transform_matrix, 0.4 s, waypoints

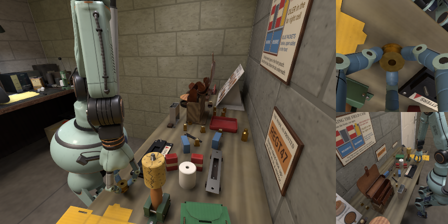R 212 -192 36, 0 0 -100, -9 100 0, 27, tips 0 -22 146, 19 11 146, -19 11 146. Base. Camera 482 -467 430, -33 86 -40, 94 35 -3
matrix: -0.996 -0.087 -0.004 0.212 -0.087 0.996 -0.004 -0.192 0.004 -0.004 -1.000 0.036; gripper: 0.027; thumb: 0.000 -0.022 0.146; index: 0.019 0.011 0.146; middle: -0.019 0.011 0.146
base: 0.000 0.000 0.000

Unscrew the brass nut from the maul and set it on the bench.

matrix: -0.996 -0.087 -0.004 0.212 -0.087 0.996 -0.004 -0.192 0.004 -0.003 -1.000 0.021; gripper: 0.013; thumb: 0.000 -0.008 0.140; index: 0.002 -0.001 0.137; middle: 0.000 0.001 0.136
